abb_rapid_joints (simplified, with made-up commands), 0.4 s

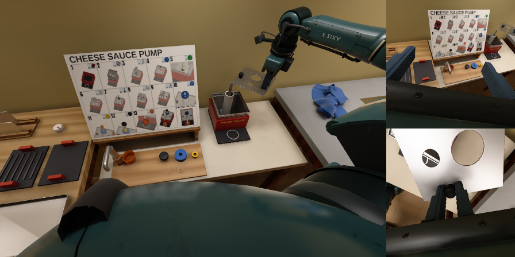R joints 77 76 -81 86 -92 85 -18, 448 -492 252, 3 1 -100, 47 -88 0, 17. L joints 14 52 58 142 -70 98 7, 292 295 532, 72 -56 -40, -63 -78 -6, 110. Torso joints 481. Base. Head -25 52. Camera 97 -32 642, 56 -26 -79, -42 -91 0
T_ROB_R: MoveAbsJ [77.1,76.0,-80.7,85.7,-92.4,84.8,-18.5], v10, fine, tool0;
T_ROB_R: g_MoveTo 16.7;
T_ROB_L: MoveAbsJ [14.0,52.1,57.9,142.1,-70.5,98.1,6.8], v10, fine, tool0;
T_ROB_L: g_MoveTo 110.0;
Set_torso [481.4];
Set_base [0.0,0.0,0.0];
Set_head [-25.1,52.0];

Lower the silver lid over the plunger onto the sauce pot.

T_ROB_R: MoveAbsJ [78.0,69.9,-79.6,80.6,-93.0,86.7,-43.1], v100, fine, tool0;
T_ROB_R: g_MoveTo 8.5;
T_ROB_L: MoveAbsJ [13.9,52.0,58.0,142.1,-70.5,98.2,6.8], v10, fine, tool0;
